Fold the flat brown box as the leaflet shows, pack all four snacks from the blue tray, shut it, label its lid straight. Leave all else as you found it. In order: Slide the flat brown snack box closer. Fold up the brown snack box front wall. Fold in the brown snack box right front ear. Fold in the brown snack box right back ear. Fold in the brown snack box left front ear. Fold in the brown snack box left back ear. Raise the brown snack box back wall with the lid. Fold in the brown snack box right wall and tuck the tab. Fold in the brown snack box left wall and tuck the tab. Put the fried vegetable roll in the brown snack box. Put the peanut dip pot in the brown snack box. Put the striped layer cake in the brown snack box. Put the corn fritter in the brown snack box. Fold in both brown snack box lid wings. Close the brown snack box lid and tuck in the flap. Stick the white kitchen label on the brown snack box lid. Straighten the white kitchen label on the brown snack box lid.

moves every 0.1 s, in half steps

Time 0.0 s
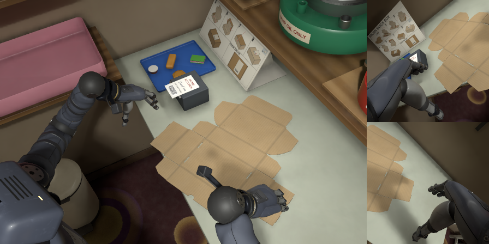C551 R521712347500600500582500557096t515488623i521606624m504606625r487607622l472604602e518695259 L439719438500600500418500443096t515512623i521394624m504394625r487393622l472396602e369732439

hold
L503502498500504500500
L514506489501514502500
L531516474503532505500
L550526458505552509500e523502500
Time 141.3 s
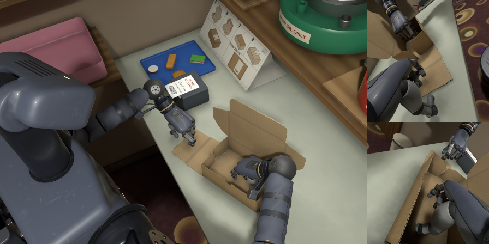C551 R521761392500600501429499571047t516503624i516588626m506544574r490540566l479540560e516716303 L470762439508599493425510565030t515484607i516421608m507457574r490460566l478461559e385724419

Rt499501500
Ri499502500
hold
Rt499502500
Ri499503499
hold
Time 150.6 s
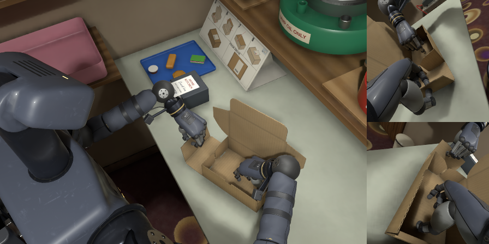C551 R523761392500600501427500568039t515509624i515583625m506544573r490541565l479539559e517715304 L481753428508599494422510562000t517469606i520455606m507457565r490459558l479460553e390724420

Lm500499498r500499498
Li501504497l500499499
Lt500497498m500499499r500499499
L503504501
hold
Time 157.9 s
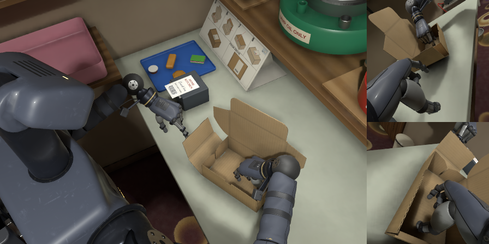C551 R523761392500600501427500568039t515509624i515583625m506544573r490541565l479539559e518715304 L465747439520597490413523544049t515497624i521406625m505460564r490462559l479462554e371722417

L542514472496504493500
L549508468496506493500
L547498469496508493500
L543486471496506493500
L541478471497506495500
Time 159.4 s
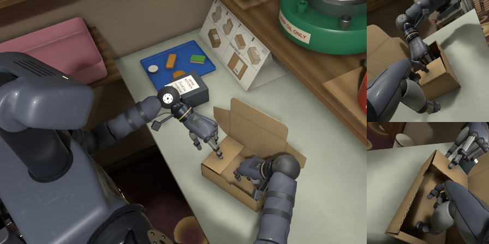C551 R523761392500600501427500568039t515509624i515583625m506544573r490541565l479539559e517715304 L493746417524596483423529556050t515497624i521405625m505460564r490462559l479462554e395727414

L510512497i500502500
Li500504500
Li501504500
Li501504500
hold
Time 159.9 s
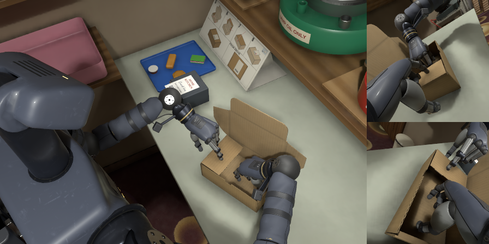C551 R523761392500600501427500568039t515509624i515583625m506544573r490541565l479539559e517715304 L494747416524596482423529557048t515497624i521409625m505460564r490462559l479462554e396727414

Li501501500
Li501499500
Lt500492500i501497500
Lt500476500i500498501
Lt498479501i499499501
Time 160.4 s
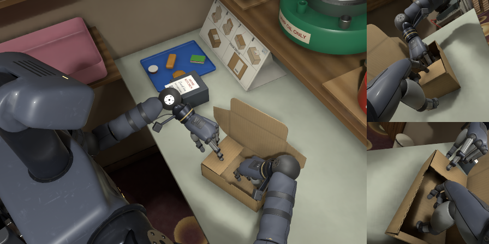C551 R523761392500600501427500568039t515509624i515583625m506544573r490541565l479539559e517715304 L494747416524596482423529557040t515488625i522406625m505460564r490462559l479462554e396727414

Lt499481501
Lt501482499i499502500
Lt502485498i499502499
Lt501491499i499500499
hold
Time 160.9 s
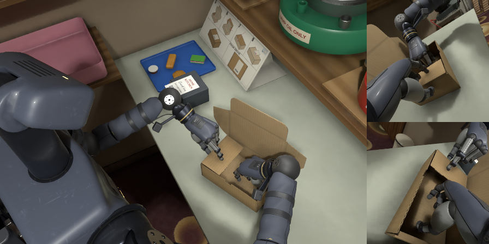C551 R523761392500600501427500568039t515509624i515583625m506544573r490541565l479539559e517715304 L494747416524596482423529557013t515461624i520406625m505460564r490462559l479462554e396727414

Li500500499
Li501501500
Li502502501
Li502503502
Li501504502
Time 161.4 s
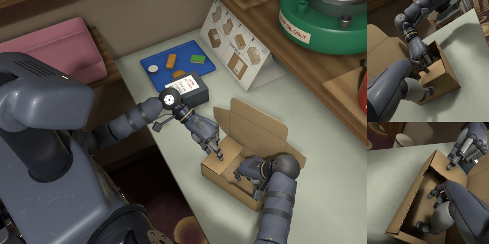C551 R523761392500600501427500568039t515509624i515583625m506544573r490541565l479539559e517715304 L494747416524596482423529557012t515461624i522407626m505460564r490462559l479462554e396727414

hold
Li499502500
L504504502i499500499
L505504501501502502500i498496498
L510504497501506502500i498494498
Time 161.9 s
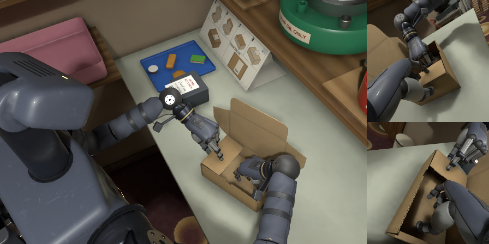C551 R523761392500600501427500568039t515509624i515583625m506544573r490541565l479539559e517715304 L494747416523596483423529557012t515461624i521407625m505460564r490462559l479462554e396727414

L512506493502508503500i499495498
L510512494504504507500
L510514497505502509500i502502501
L510514497508500509500t501495498i503506503
L508516498510500513500i504506503
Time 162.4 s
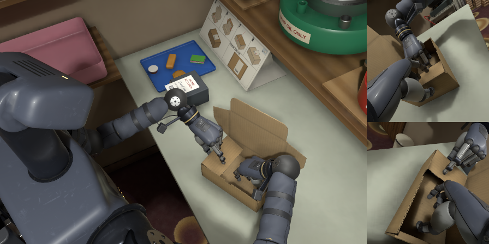C551 R523761392500600501427500568039t515509624i515583625m506544573r490541565l479539559e518715304 L496749415517598487424522561015t515462625i521405625m505460564r490462559l479462554e399726416

L506516499512500516500i503507502
L506516499513500518500t502492497i501506501
Lt502491497i498504500
L505506497
hold
hold
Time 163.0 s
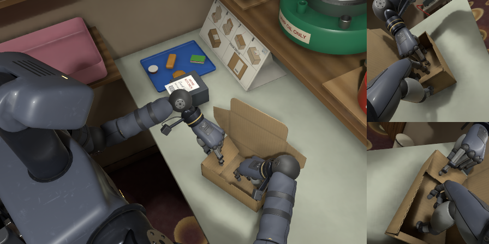C551 R523761392500600501427500568039t515509624i515583625m506544573r490541565l479539559e518715304 L495751415507600495422509562009t515459623i522411626m505460564r490462559l479462554e402725417

L506506499t500501500i493502500m501497510r500498506l500499505
L504506500497500499500t502489495i495515499m501497508r500497504l500499503
L503504501496500498500t503478489i497528497m501497503r500498501l500498500
L499506503496500498500t504473486i501529496m500499498r500500497l501499497
L499506503495500496500t504470485i502523494m500500497r500500497
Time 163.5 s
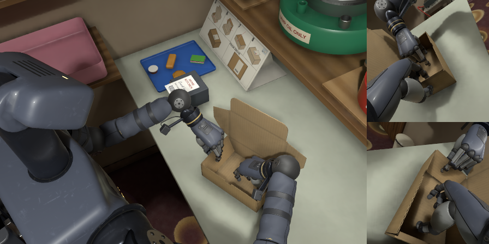C551 R523761392500600501427500568039t515509624i515583625m506544573r490541565l479539559e517715304 L495751416509599493422511562000t515457622i517429625m506456569r490460563l479460556e401725417

L501504502t504464485i502517494m500500497r500500497l501499498
Lt503465485i502517494m500500497r500500497l500500498
L504504500t502468486m500500497r500499497l500500498
Lt502472486i501520494l500500498
Lm500499498
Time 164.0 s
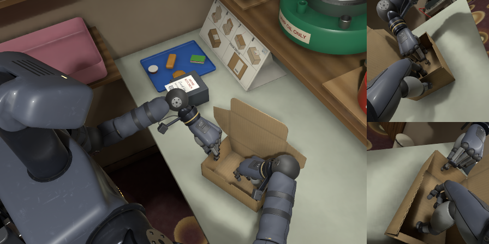C551 R523761392500600501427500568039t515508624i515582625m506544573r490541565l479539559e517715304 L494752417510599492422513562000t515449623i517429625m506456565r490459558l479460553e399725417

Lt502473485r499499499l500499499
L510504497
hold
Lt502473485i503521493r500499499l500499499
hold
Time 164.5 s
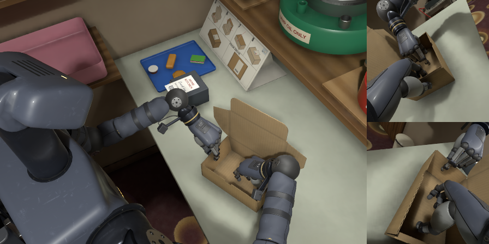C551 R523761392500600501427500568039t515508624i515583625m506544573r490541565l479539559e517715304 L493752417510599492422513562000t514449623i517429625m506454564r490458556l478458551e399725417

hold
L508502498t501473485r500499499
L506500499
L504498500499502498500t500472484
L505496501
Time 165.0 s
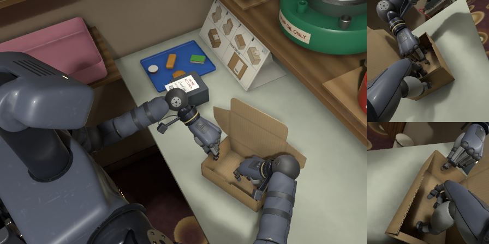C551 R523761392500600501427500568039t515509624i515583625m506544573r490541565l479539559e517715304 L493752417510599492423513562000t514448623i517429625m506454564r490457556l478458551e399725418

L505494501
hold
hold
L508504498t498479489i501517495
L510514497t497482491i501514497
L510518497t497484492i501511498
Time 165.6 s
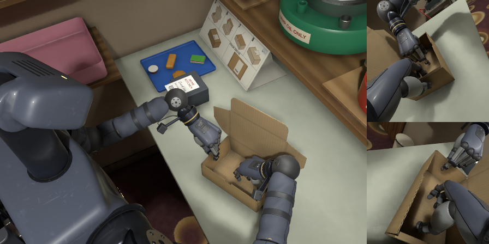C551 R523761392500600501427500568039t515509624i515583625m506544573r490541565l479539559e517715304 L493752417511599492423514562000t513449623i517430625m506454563r490457555l478458551e399725417

L510522497t497486493i501509498
L508526498t503486494i499509498
L508530498t503487494i499508498
L508532498i500507498
Lt502487494
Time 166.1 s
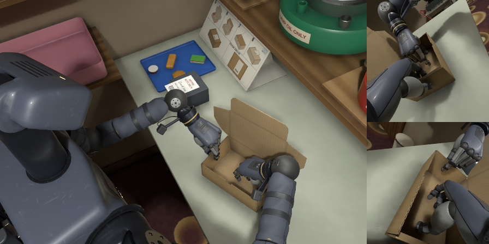C551 R523761392501600501427500568039t515509624i514583625m506544573r490541565l479539559e517715304 L494752417513599492423515562000t514451623i516431624m506454562r490457555l478458551e399725417

L506532499t502487495i500505499
hold
hold
hold
hold
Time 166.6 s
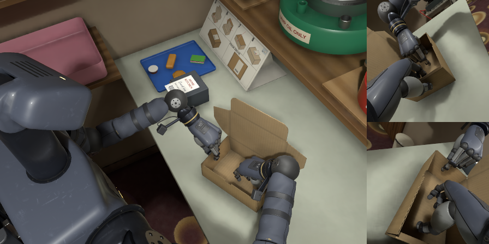C551 R523761392501600501427500568039t514509624i514583625m506544573r490541565l479539559e517715304 L494752417513599492423515562000t514451624i516431624m506454562r490457555l478458551e399725417

L504540500i500504499
L504548500
L504550500
Lt502486494
hold
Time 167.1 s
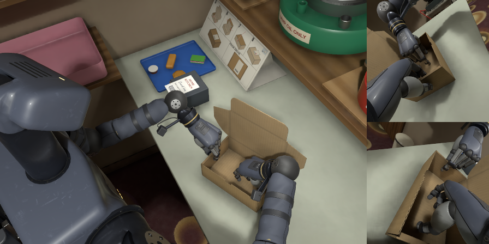C551 R523761391501600501427500568039t514509624i514583625m506544573r490541565l479539559e517715304 L494753416514599492424516563000t514453624i516434624m506453562r490457555l478458551e398725417

hold
hold
L508528498t502486495
L511514495t502497499i500496501m500502503r500501502l500501501
L513506494t501519502i499489502m500503508r500502506l501502505
R504520495 L511502495t501529501i499485502m500502510r500502509l501503506
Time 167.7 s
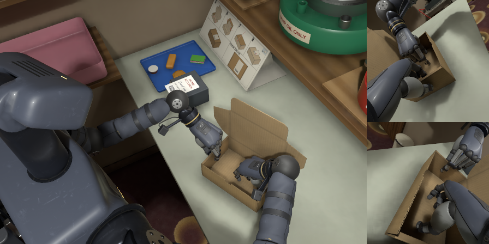C551 R523761392500600501427500568039t515509624i515583625m506544573r490541565l479539559e517716304 L495753416512599492423514562000t515458625i516430625m506456565r490458558l478459552e400725417

R505490490499500498500 L507500496t501531499i499488500m500501505l501502506e508502493
R506454487502502496500 L502498499t500522498i500494500m500500504r500501505
R505422490506504494500i501502500m500500501r500500501l500500501 L500494500t500511499m500500505r500500502l500500503
R505412490508504493500 L498486501r500500501
R506416487506502494500i500501500 L499470498502500503500t500501500m500499503
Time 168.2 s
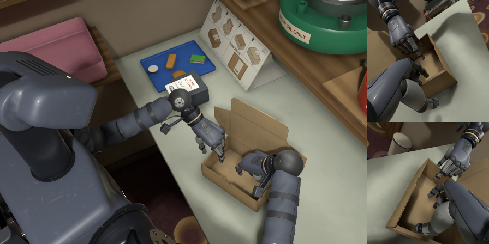C551 R525749389504600503428500570046t515505624i515589625m506544574r490540565l478539559e521713299 L496751416511599491423514562036t515489624i515418625m506457574r490460566l479461559e401725417

R513422483507500496500 L502454499505500509500m500499500
R531436470511496495500 L503442498509500511500
R550452456513492494500 L504440495509500511500m500500499
R563466441516488495500 L502462496507500508500
R570474434519486496500
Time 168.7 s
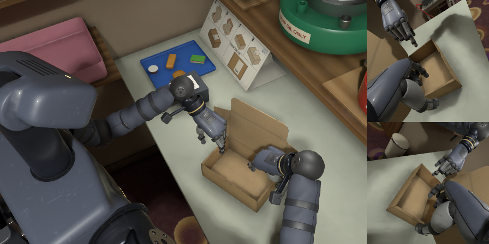C551 R535730380509598516425496566047t515505624i515589625m506544574r490541566l478539560e526708289 L496737415503600498422503563037t515489624i515418625m506456574r490460566l479461560e407721422

R573478432519486496500e506482445 L500500500
R576478433517484494500e506482452
R576478433517484494500
R575478431519484496500
R575478431519484496500
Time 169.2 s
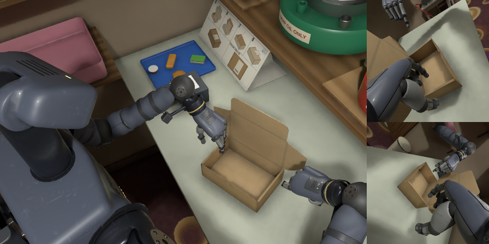C551 R553724363510594533417490554047t515505624i515589625m506544574r490541566l478539560e528702275 L496737415503600498422503563037t515489624i515418625m506456574r490460566l479461560e407722422

R569478437517486494500
R543486462510492497500
R514496489
hold
hold
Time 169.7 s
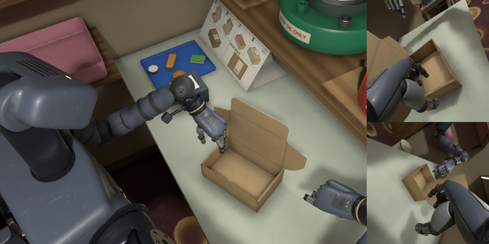C551 R565720353509590543412487546047t515505624i515589625m506544574r490541566l478539560e530698273 L496737415503600498422503563037t515489624i515418625m506456574r490460566l479461560e407722422

hold
hold
R499500498 L499500498
L498498497
R497500499
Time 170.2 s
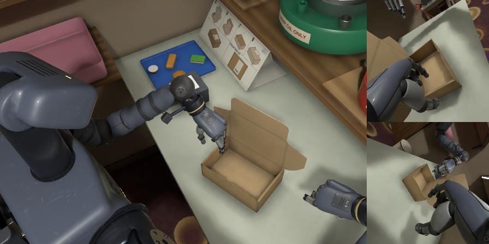C551 R565720353509590543412487546047t515505624i515589625m506544574r490541566l478539560e530698273 L496737415503600498422503563037t515489624i515418625m506456574r490460566l479461560e407722422

hold
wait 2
Lt500501500i500498500m500500501
Lt500507501i502491501m499498516
Lt500515500i505483500m499482538
Lt500519499i506483499m500451546
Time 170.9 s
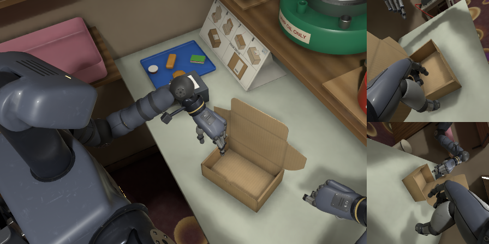C551 R565720353509590542412487546047t515505624i515589625m506544574r490541566l478539560e530698272 L496737415503600498422503563050t515496625i517408626m505454594r490460566l479461560e407722422

Lt500516498i506486498m501443532
Li504493499m501461511
Li502497499m501480501
hold
hold
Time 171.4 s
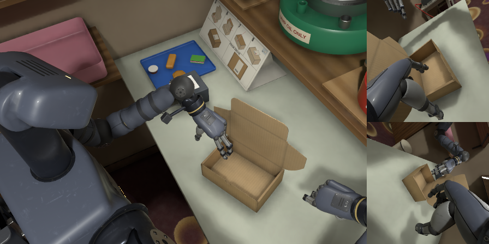C551 R565720353509590542412487546047t515505624i515589625m506544574r490541566l478539560e530698272 L496737415503600498422503563096t515512623i523397625m506395626r490460566l479461560e407722422

R500502500 L498502501
Re496494500 Le496494493
Re493488500 Le495486491
Re493482500 Le492478491
R499502498e493478500 L499502498e490476492
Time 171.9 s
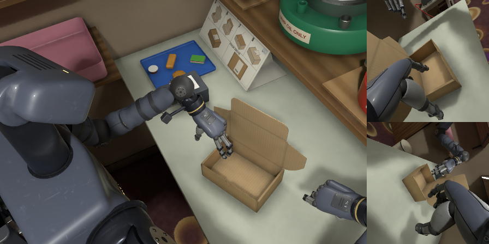C551 R565720353509590543412487546047t515505624i515589625m506544574r490541566l478539560e529696273 L496737415503600498422503563096t515512623i523399626m507394626r490460566l479461560e406719421

Re491474501 Le489472490
Re491474501 Le491468489
Re491472501 Le492468491
Re492474502 Le492470491
Re492478502 Le493474492
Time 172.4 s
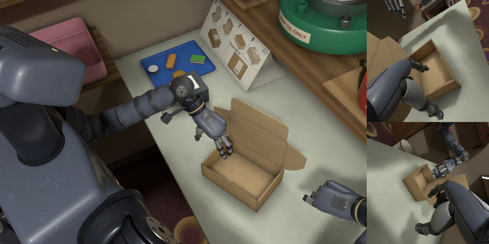C551 R565720353509590543412487546047t515505624i515589625m506544574r490541566l478539560e527689273 L496737415503600498422503563096t515512623i523399626m507394626r490460566l479461560e404711418

R500500500e494482501 L500500500e497478495
R500498500e497486502 L500498500e498484497
Re498492501 Le499490498
hold
hold
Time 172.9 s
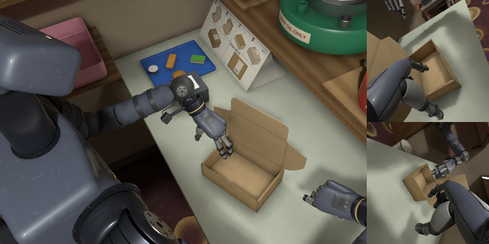C551 R565720353509590542412487546047t515505624i515589625m506544574r490541566l478539560e526686273 L496737415503600498422503563096t515512623i523399626m507394626r490460566l479461560e403707417

hold
R499498503 L497498502 B500500499
R497498502502498499500 L496500500 B501500497
R495500503 L493500500500498500500 B502500494
R495500503 L491500501 B503500491
R492500507500498500500 L489500502500498500500 B504500490
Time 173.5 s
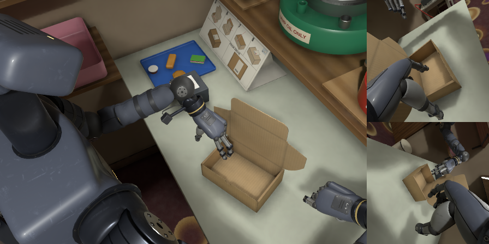C551 R565720351510590543413487547047t515505624i515589625m506544574r490541566l478539560e525686272 L496737414503600498423503563096t515512623i523399626m507394626r490460566l479461560e403707418

R490500511500496500500 L485498502498496501500 B504500488
R489500516500496500500 L480500505498496501500 B505500486
R487500517500496500500 L474500507500496500500 B506500484
R486500520500494500500 L474500507500494500500 B506500482
R486500523500494500500 L472500508500494500500 B507500481
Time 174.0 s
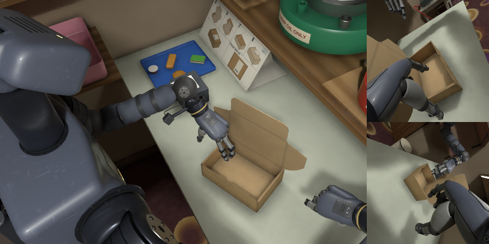C551 R565720349511590543413487548047t515505624i515589625m506544574r490541566l478539560e524687270 L498737413502600497424503565096t515512623i523399626m507394626r490460566l479461560e405708420

R483500526500494500500 L467500511500494500500 B507500479
R481498530500492500500 L465500512500492500500 B507500479
R480498533500492500500 L463500513500492500500 B508500478
R480500533500492500500 L462500514500492500500 B508500477
R481500535500490500500 L462500514500492500500 B508500476
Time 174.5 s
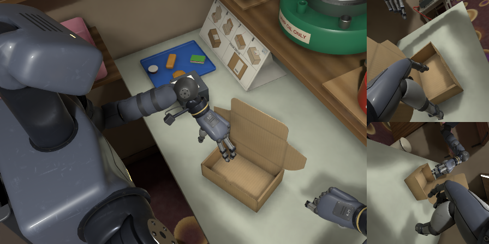C551 R565720348511590543414488549047t515505624i515589625m506544574r490541566l478539560e524689270 L498737412503600498425504566096t515512623i523399626m507394626r490460566l479461560e405708425

R481498535500490500500 L462500514500492500500 B508500477
R480500536500492500500 L460500515501490502500e456498494 B508500477
R481500537500492500500 L458500516500490500500 B508500477
R482500536500490500500 L460500515500492500500 B508500478
R481500535500490500500 L463500516500492500500 B508500479
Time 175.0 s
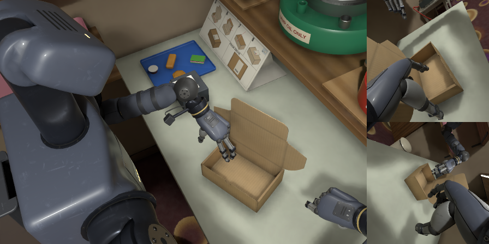C551 R565720348511590542414488549047t515505624i515589625m506544574r490541566l478539560e524690270 L498737412503600498425504566096t515512623i523399626m507394626r490460566l479461560e404707428

R482500536500492500500 L464500515500492500500 B507500480
R484498535500492500500 L464500515500492500500 B506500481
R484498531500492500500 L466500514500492500500 B506500483
R484500528500492500500 L468500512501492502500 B505500485
R489500528500494500500 L474500511501492502500 B504500487
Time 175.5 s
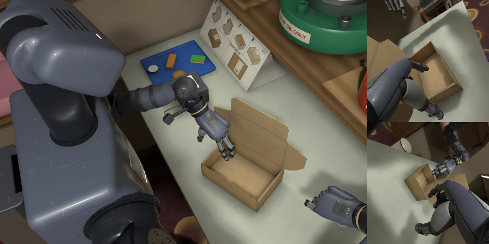C551 R565720349511590542413488548047t515505624i515589625m506544574r490541566l478539560e524691272 L497737413503600498424503565096t515512623i523399626m507394626r490460566l479461560e402704431

R491500527500494500500 L478500511500494500500 B504500488
R492500521500496500500 L480500510500496500500 B504500490
R494500518500496500500 L482500509500496500500 B502500493
R496498516500496500500 L486500508500496500500 B501500496
R497498514 L490500506500496500500
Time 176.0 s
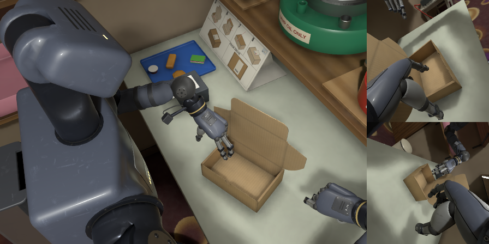C551 R565720351510590542413488547047t515505624i515589625m506544574r490541566l478539560e525691274 L496737414503600498423503564096t515512623i523399626m507394626r490460566l479461560e400702433

R497500511500498500500 L493500504
R498500508 L495500503
R499500505500498500500 L497500502
hold
hold
